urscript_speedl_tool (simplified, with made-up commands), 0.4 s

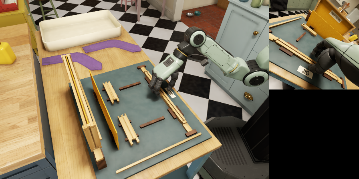R 135 605 569, -2 100 -3, -90 -3 -43, 43, tips 20 25 148, 30 87 150, 8 87 150, -13 48 80. Base. Camera 658, 0 73 69, 100 -1 0

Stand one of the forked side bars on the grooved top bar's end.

speedl(in_tool([0.000, 0.001, -0.024, 0.00, 0.00, 0.00]), a=5)
rq_move(158)
set_thumb([0.000, 0.000, 0.000])
set_index([0.000, 0.002, 0.001])
set_middle([0.000, 0.000, 0.000])
set_ring([0.000, 0.000, 0.000])
set_base([0.000, 0.000, 0.000])
